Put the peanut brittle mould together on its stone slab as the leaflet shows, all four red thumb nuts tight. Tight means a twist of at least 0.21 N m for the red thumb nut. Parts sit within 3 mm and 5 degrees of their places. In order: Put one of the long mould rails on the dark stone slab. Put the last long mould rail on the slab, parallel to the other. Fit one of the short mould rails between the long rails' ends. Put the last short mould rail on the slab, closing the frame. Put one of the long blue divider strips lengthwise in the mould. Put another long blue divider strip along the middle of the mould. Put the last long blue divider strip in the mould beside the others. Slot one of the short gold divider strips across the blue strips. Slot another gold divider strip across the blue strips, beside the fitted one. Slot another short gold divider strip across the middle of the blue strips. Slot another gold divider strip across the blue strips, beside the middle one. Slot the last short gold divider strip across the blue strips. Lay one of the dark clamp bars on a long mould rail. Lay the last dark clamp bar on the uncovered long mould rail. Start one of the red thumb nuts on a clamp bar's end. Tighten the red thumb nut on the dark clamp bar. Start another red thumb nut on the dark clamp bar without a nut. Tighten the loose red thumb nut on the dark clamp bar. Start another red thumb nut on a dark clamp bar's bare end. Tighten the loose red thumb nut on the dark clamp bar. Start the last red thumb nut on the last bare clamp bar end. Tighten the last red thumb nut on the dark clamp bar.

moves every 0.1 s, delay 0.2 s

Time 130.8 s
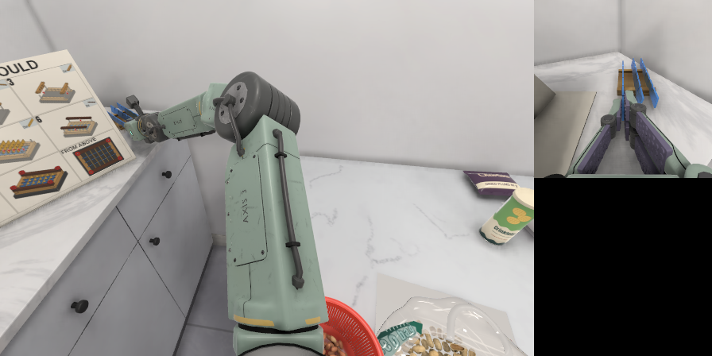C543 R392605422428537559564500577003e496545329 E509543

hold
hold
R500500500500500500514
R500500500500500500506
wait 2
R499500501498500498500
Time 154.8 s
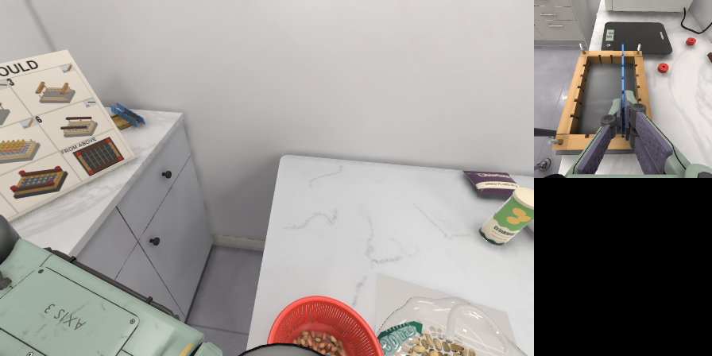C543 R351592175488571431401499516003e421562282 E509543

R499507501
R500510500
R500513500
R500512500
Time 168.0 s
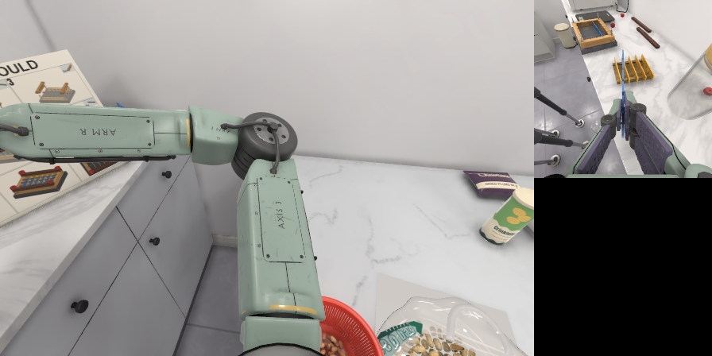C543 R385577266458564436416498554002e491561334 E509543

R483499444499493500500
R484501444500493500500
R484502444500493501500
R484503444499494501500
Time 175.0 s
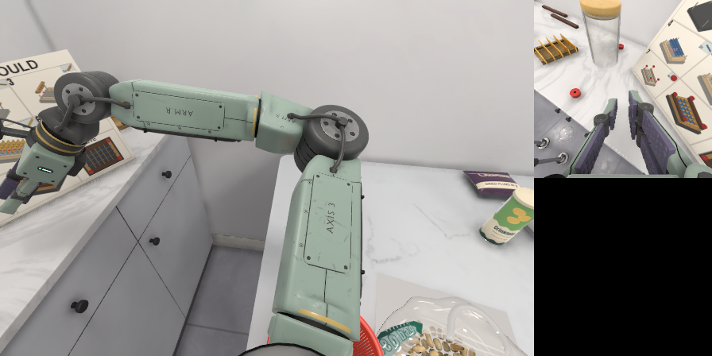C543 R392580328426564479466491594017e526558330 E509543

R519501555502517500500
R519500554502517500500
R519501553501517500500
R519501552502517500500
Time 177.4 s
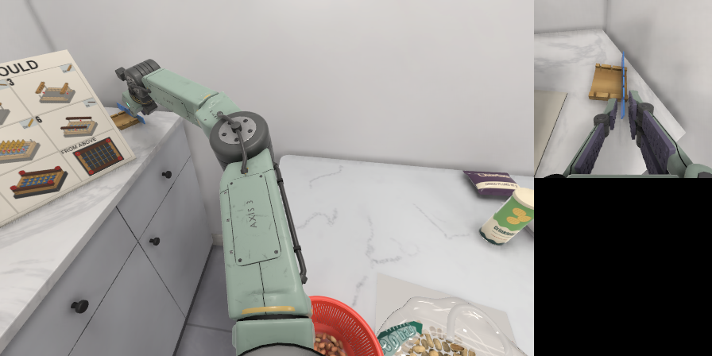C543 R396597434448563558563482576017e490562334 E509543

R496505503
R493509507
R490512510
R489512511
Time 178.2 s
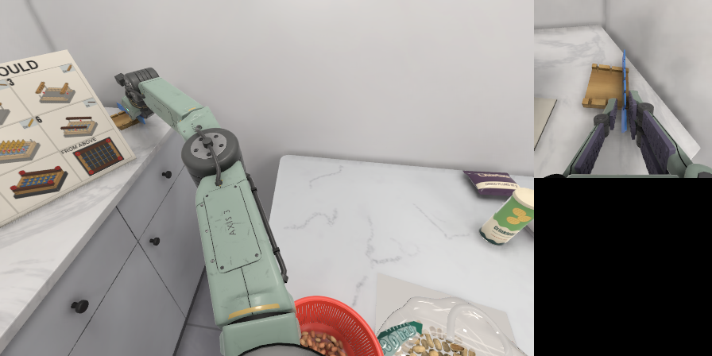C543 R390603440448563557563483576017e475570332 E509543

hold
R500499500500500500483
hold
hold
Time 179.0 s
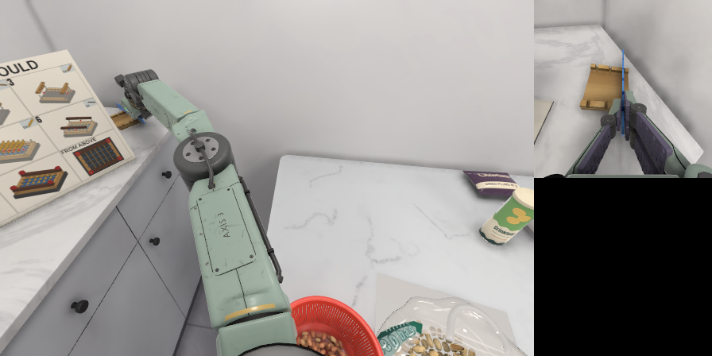C543 R390604440448563557563483576003e474570331 E509543

hold
R500495498
R501489496
R505485494
R509484491500499500500
R513484486
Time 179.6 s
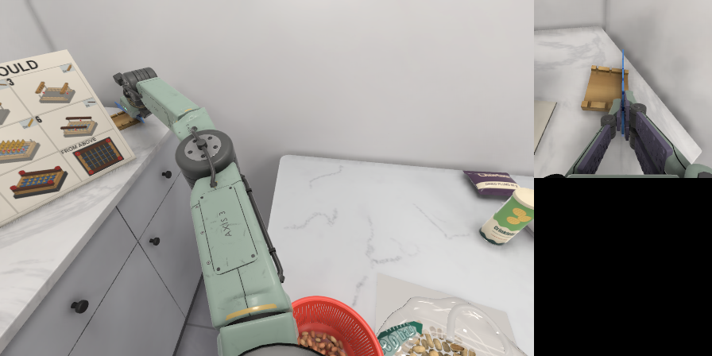C543 R390601439448563557563483576003e478567332 E509543

R517483482500498500500
R522481476499497500500
R527480471499497500500
R533478467499496500500
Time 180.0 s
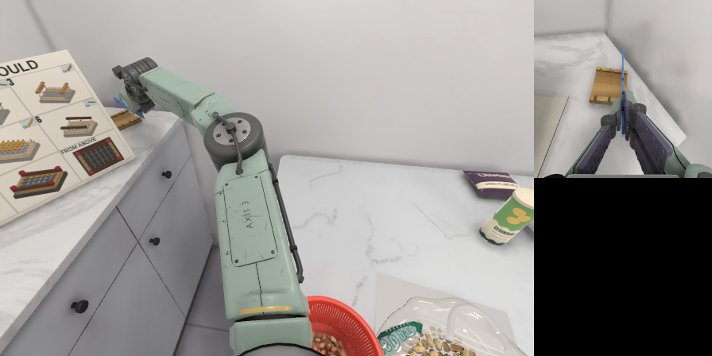C543 R396594432447563557561482577003e495559333 E509543

R537478464499495500500
R539479462499495500500
R541481462498495500500e556493485
R543483463498494500500e557501483
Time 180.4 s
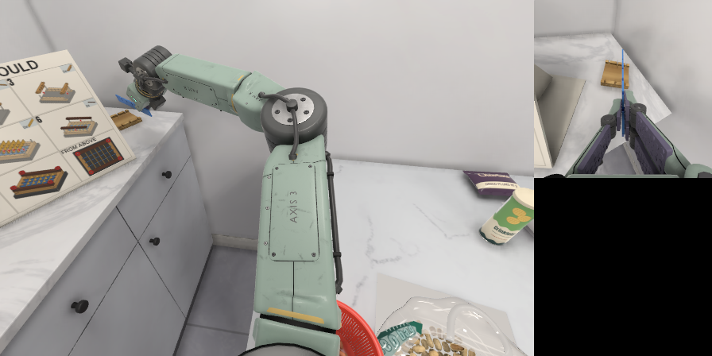C543 R411585418444563554558482580003e519548328 E509543

R544487464499493501500
R543490462499491501500
R540493460498489500500
R533497456498486500500
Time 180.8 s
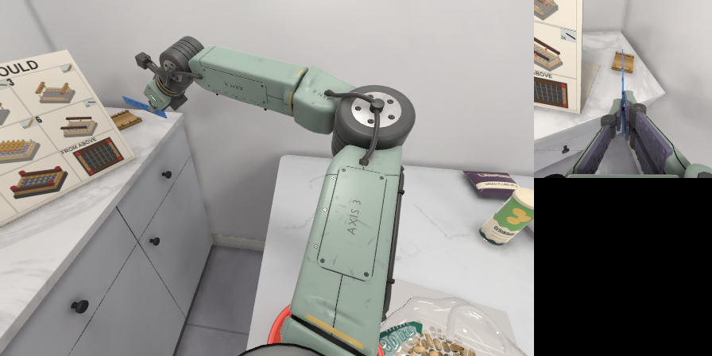C543 R429579402440563549551483584003e543548320 E509543

R521499453498483501500
R509501450498480501500
R498501450498478500500
R489501450498477500500
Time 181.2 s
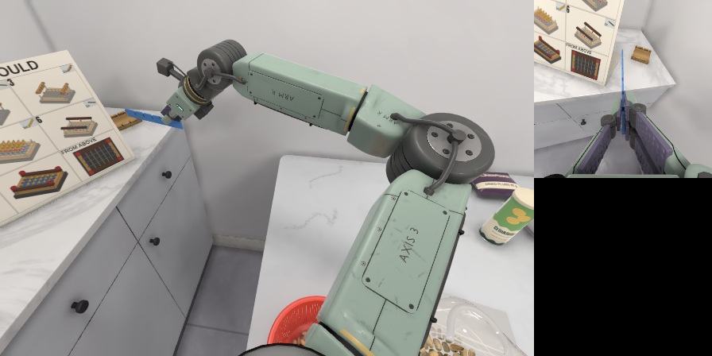C543 R441577382431563534532485593003e558556312 E509543

R483501449498477500500
R479501450497478500500
R476501451497478500500
R475500453498478501500
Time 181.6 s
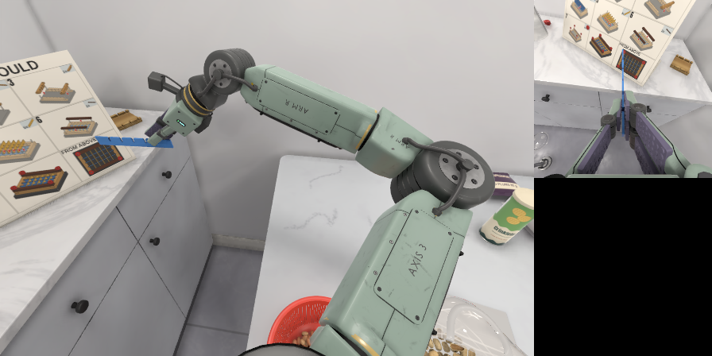C543 R436578361424564509501487599003e558565315 E509543

R475501453498479500500
R475500454498480500500
R474500454498480500500
R473500453498480500500
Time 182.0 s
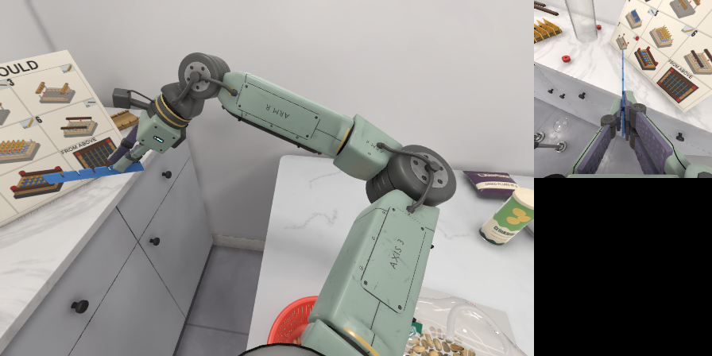C543 R425579341425564484471490595003e550569321 E509543

R473500453499481499500
R474499453499481499500
R474498453498481500500
R475498453498482500500
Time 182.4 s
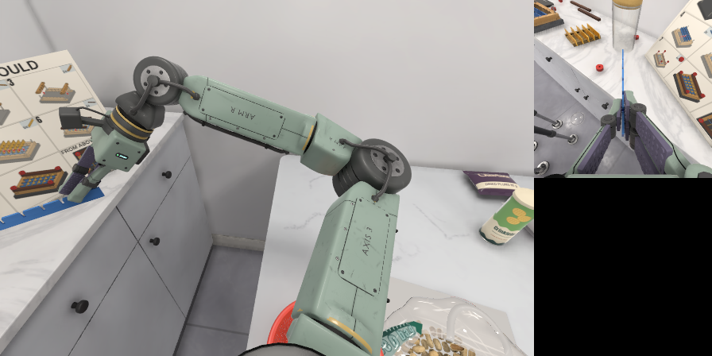C543 R414579320434565462445493583003e536570329 E509543

R475498451499483499500
R477497450499484499500
R478497449499485499500e459491506
R478497448499487500500
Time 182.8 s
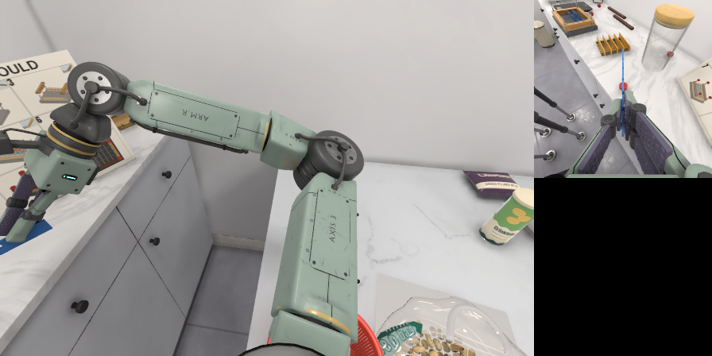C543 R403578300447565445425495566003e519570334 E509543

R480497447499488500500
R481499445499489500500
R482500445499491499500
R483501445499492499500
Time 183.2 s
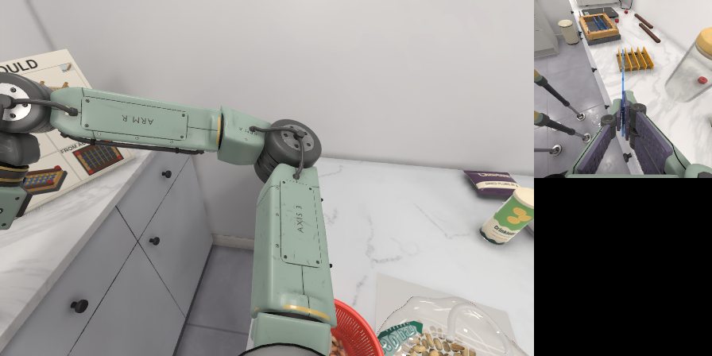C543 R394576278460564435414496550003e501565335 E509543

R483502446500493500500
R484503446500494500500
R484504444499494500500
R484504445499494500500
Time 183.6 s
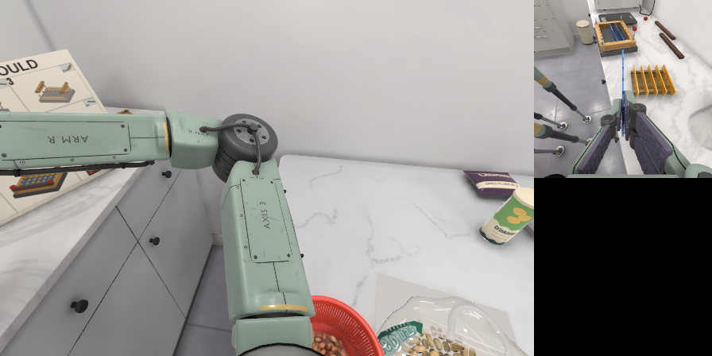C543 R387577254469565431408498539003e483561332 E509543

R484505444499494500500
R484506445500495500500
R484506445500496500500e460489478
R484507445499496500500e460490475
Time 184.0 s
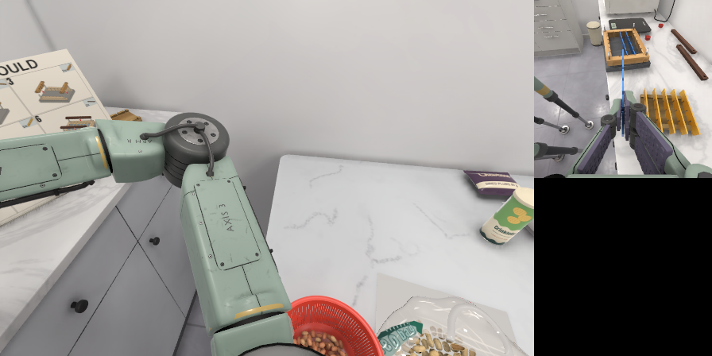C543 R380579230476565427405499530003e464559325 E509543

R484508444499496501500
R484509444500495501500
R484509446500496500500
R485510447499496500500
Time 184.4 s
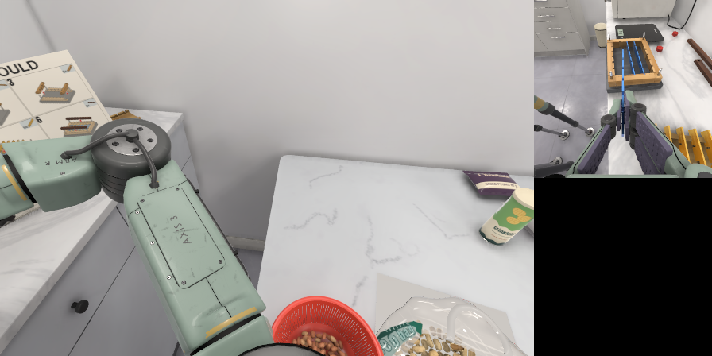C543 R373583206481565426403499523003e446556313 E509543

R485511451499497500500
R487511458500498500500
R490511466500498500500
R492512475
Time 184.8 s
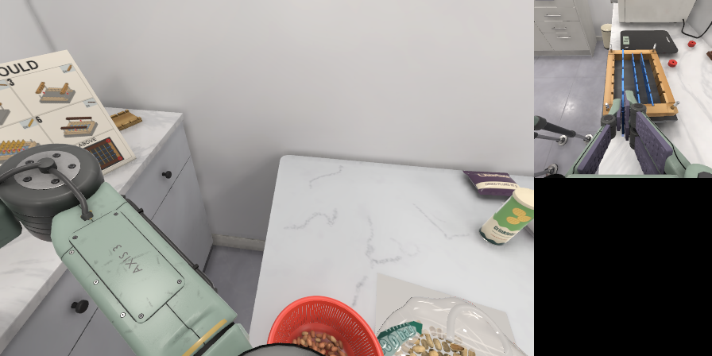C543 R367587184487564425401500517003e432557298 E509543

R494512484499499501500
R497507493
R499502498500500500500
hold
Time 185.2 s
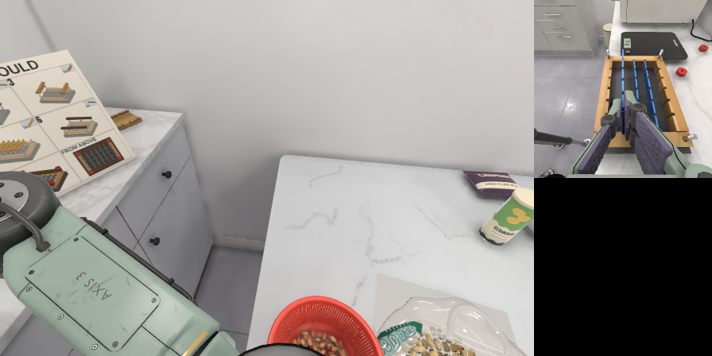C543 R365592174489564424401500514003e427559292 E509543

hold
R500502500
R500505500500501500500
R500506500
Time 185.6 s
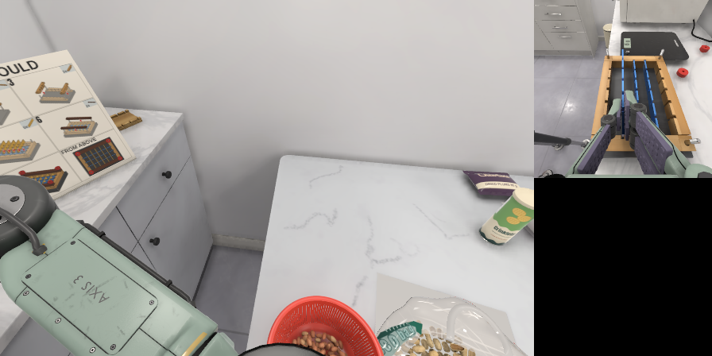C543 R364592174489564424401500515003e427559292 E509543

R500507501
R500509501
R500511500
R500511500
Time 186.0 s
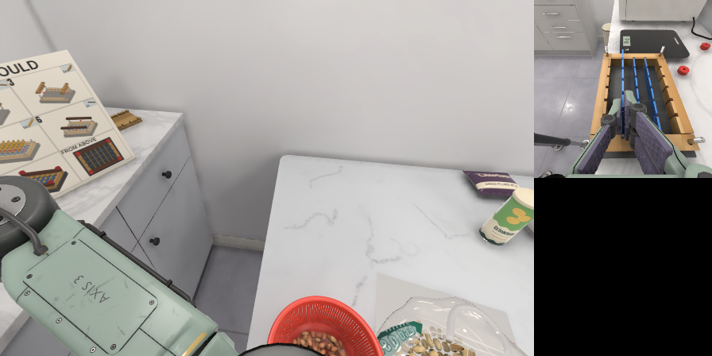C543 R364595174488564424401500516003e427560292 E509543

R500509500
R500505500
hold
hold
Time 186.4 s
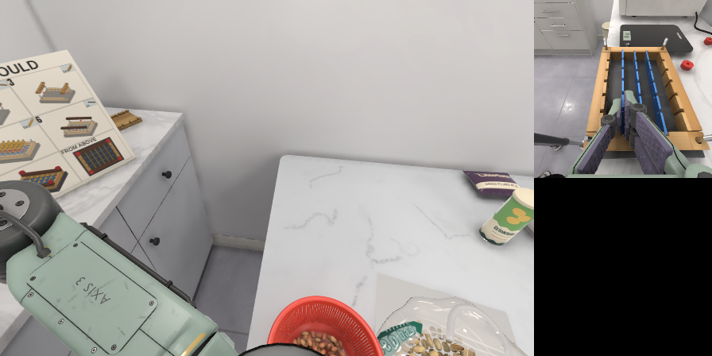C543 R364599174488564424401500515003e426562292 E509543

R500500500500500500514
R500500500500500500507
hold
hold
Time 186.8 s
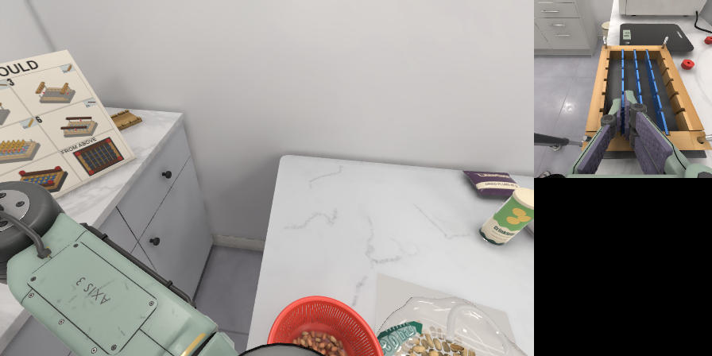C543 R364599174488564424401500516008e426562292 E509543

hold
hold
R500494500
R500488500
R499479501
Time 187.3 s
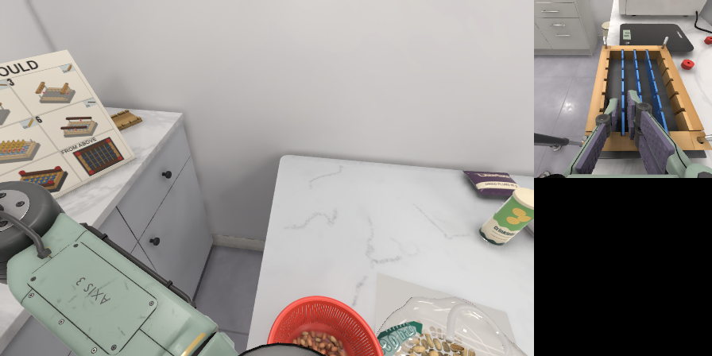C543 R364598174488564424401500516013e426562292 E509543

R498473505
R492474519504501499500
R485479533508502498500
R482488541512503498500
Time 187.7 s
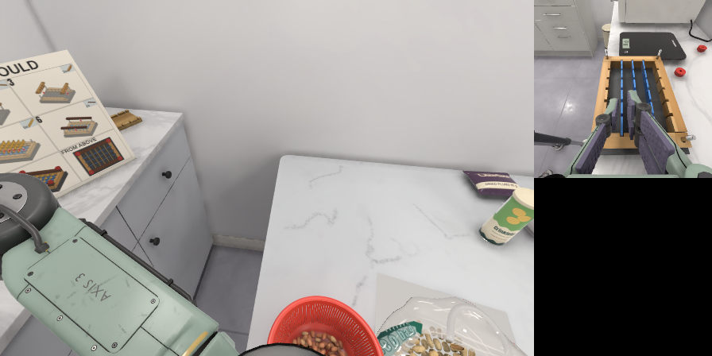C543 R363589177488566426401500516013e428557292 E509543

R481497543516504497500
R481501542519505496500
R482501542520505496500e496487485
R482501543520505495500e492498484
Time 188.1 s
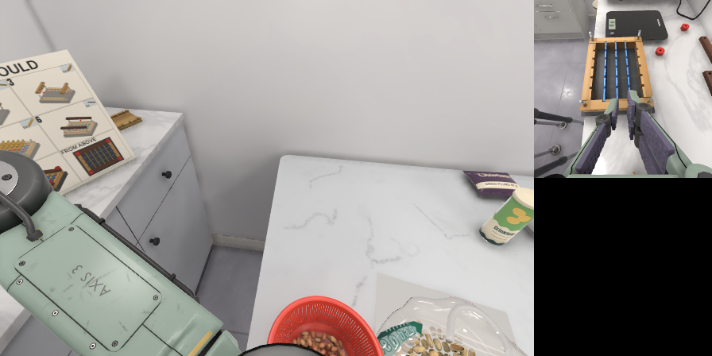C543 R355586195487581442402500522013e430548290 E509543

R482502543519505495500e490499482
R482502542520505495500e489499478
R482501542520505494500e489496474
R481502542520505494500
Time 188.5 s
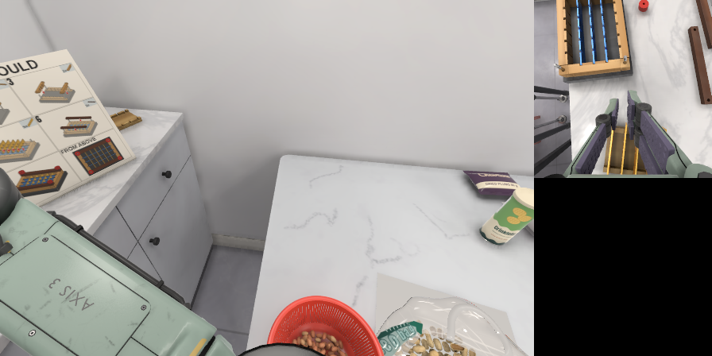C543 R348585213490594467404500528013e426547283 E509543

R481502542519505494500
R482502543517504495500
R483501541513503496500
R487506530508502498500
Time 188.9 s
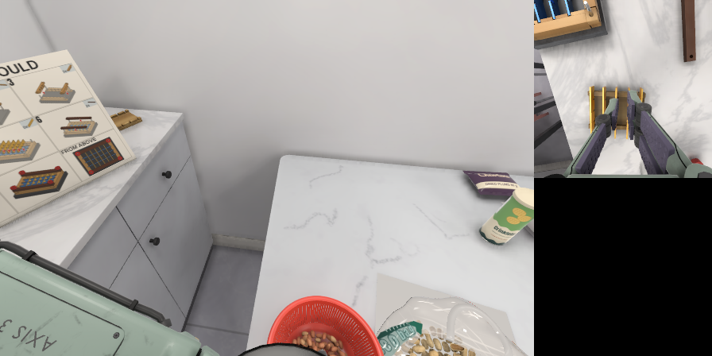C543 R340586231498600493406501535013e422546271 E509543

R492511517
R496509508
R498504503
hold
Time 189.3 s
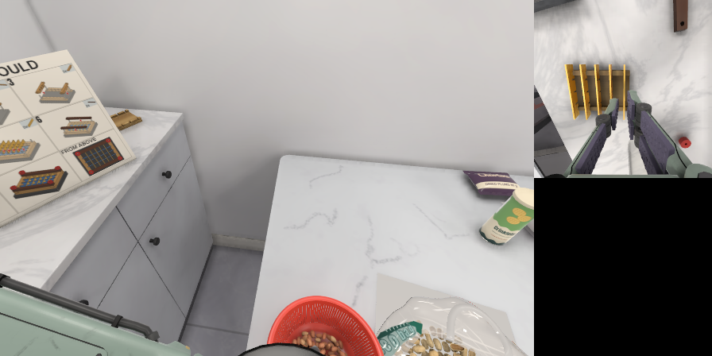C543 R336589240500600499407500537013e420548268 E509543

hold
R500500501
R500500503 B499500501
R501500506500501500500 B498499503
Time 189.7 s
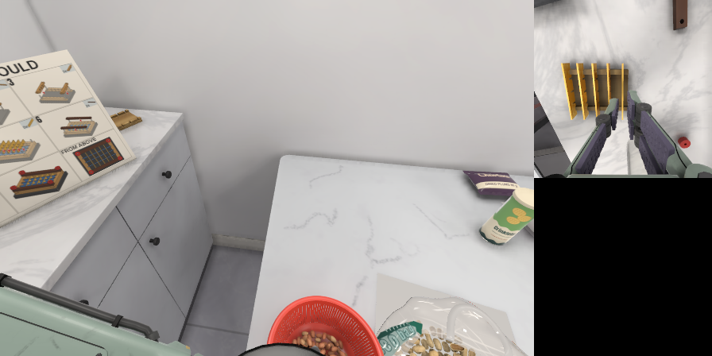C543 R336589240500600500407500537013e420548268 E509543

R501500509 B496498505
R501500513500501500500 B494497507
R501500518500502500500 B493496509
R501500522500503500500 B492496511
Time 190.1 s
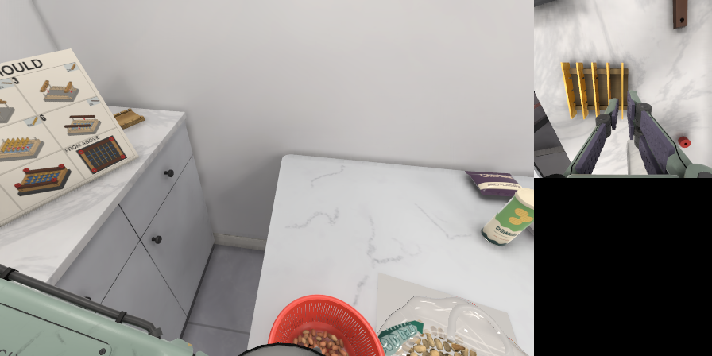C543 R337589244500600500407500538013e421547270 E509543

R502500524500503500500 B490496513
R503500527500503500500 B489495514
R503500529500503500500 B488494516
R504499532500503500500 B487493517
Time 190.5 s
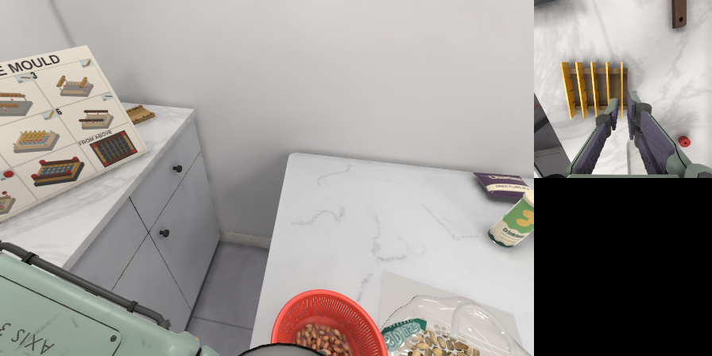C543 R337589254500600500409500542013e423547276 E509543

R505500534500503500500 B486493518
R505500535501504500500 B485493518
R505500535501504500500 B485493519
R506500537500504499500 B485493519
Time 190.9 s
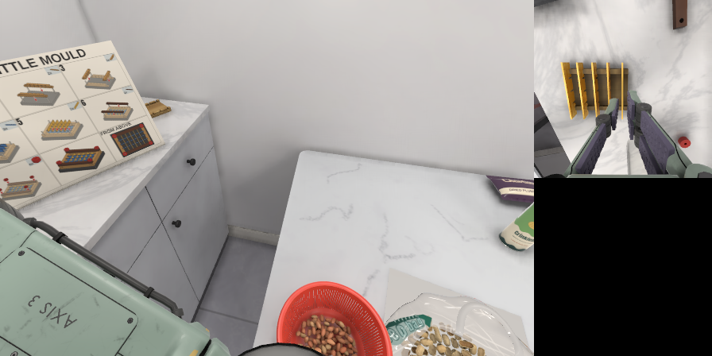C543 R339589268499600500411500546013e427547284 E509543

R507500537500504499500 B485493519
R508500536500504500500 B486493519
R508501535500504500500 B486492519
R508500534500503500500 B486493518
